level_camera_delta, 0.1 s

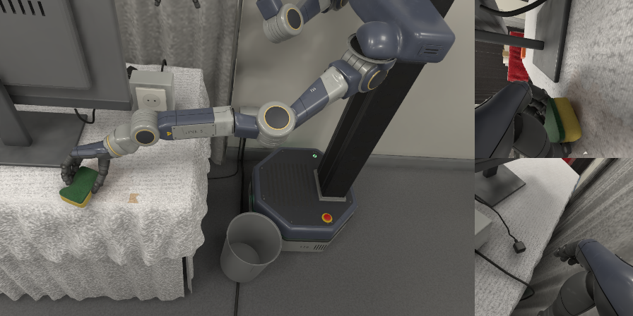R -127 532 1015, 0 100 0, -100 0 -1, 96, tips 15 -12 123, 21 106 124, 4 106 125, -13 107 122, -28 104 102. L -319 764 515, -32 78 -54, 91 8 -42, 44, tips 16 -13 125, 21 -72 125, 4 -71 126, -13 -67 122, -28 -67 109. Camera 1617, 7 77 63, 100 -10 0

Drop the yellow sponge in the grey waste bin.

R500500500500500500500 L516502496500496500485t499494500i500503500m500502500r500502499l500500500
